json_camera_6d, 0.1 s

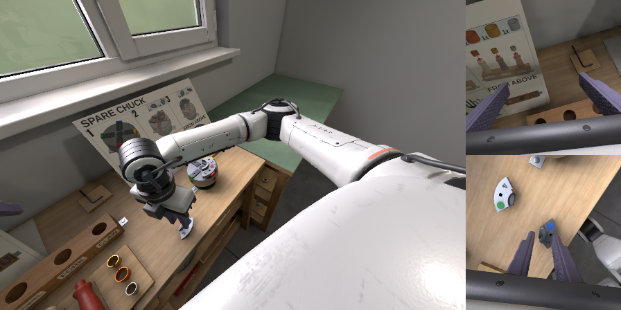R -153 190 447, 0 70 71, 96 21 -21, 32. L -511 149 292, -40 28 87, 72 -50 49, 128. Base. Camera 505, 0 -70 -71
{"right": {"position": [-0.153, 0.190, 0.447], "rotation": [0.296, -0.682, 0.669, 0.955, 0.209, -0.210], "gripper": 0.032}, "left": {"position": [-0.511, 0.149, 0.292], "rotation": [-0.570, -0.821, 0.003, 0.717, -0.496, 0.490], "gripper": 0.128}, "base": [0.000, 0.000, 0.000]}

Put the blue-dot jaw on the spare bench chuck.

{"right": {"position": [-0.153, 0.191, 0.448], "rotation": [0.295, -0.682, 0.670, 0.956, 0.210, -0.207], "gripper": 0.032}, "left": {"position": [-0.511, 0.149, 0.292], "rotation": [-0.570, -0.822, 0.003, 0.717, -0.496, 0.490], "gripper": 0.128}, "base": [0.000, 0.000, 0.000]}
